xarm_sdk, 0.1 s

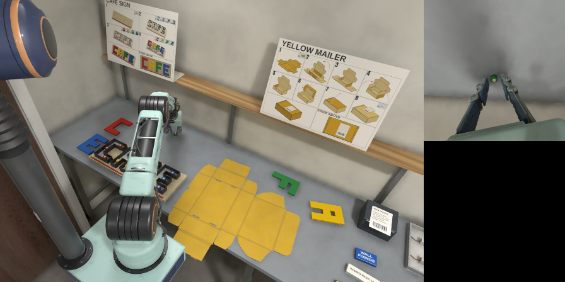R 692 395 811, 36 21 -91, -50 86 0, 33. Base. Camera -203 -332 1760, 66 36 -66, 52 -85 5
arm.set_servo_cartesian([692.4, 394.7, 810.9, -179.8, 24.5, -149.8])
arm.set_gripper_position(201)
base.move(0.0, 0.0, 0.0)

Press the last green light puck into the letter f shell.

arm.set_servo_cartesian([694.8, 395.8, 806.0, -179.8, 24.7, -149.8])
base.move(0.0, 0.2, 0.0)
